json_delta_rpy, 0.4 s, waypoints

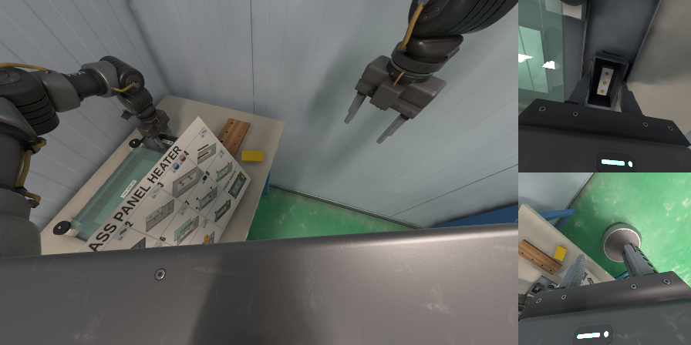R 377 -257 1172, 0 0 -100, -78 -63 0, 70. L 625 360 880, 0 0 -100, 93 -37 0, 49. Base. Camera 117 -4 1453, 49 -3 -87, -6 -100 0

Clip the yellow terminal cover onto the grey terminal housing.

{"right": {"position": {"x": -0.8, "y": -0.1, "z": -0.1}}, "left": {"position": {"x": -0.9, "y": -0.8, "z": 1.8}, "rotation": {"roll": -0.5, "pitch": 0.2, "yaw": -0.1}, "grip": 0.54}, "base": {"forward": -0.1, "left": 0.0, "turn_left": 0.0}}
